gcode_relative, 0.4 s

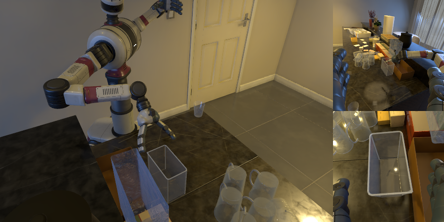R 477 -575 202, 51 -51 -69, -70 -71 1, 126, tips 0 -76 145, 23 74 147, 0 73 147, -23 74 147. L 349 85 585, 30 -95 -7, -95 -30 4, 126, tips 0 76 145, 23 -74 147, 0 -74 147, -23 -74 147. Camera 696 -1258 873, -21 79 -58, 97 25 0

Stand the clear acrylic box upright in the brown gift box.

T1 G91 G1 X5.7 Y-5.4 Z-9.0 A0.0 B0.0 C0.0 S123.6
T1 M100 (thumb) 0.0 4.8 0.3
T1 M100 (index) 0.0 -4.0 0.1
T1 M100 (middle) 0.0 -4.8 0.1
T1 M100 (ring) 0.0 -4.3 -0.1
T2 G91 G1 X0.0 Y-0.1 Z0.0
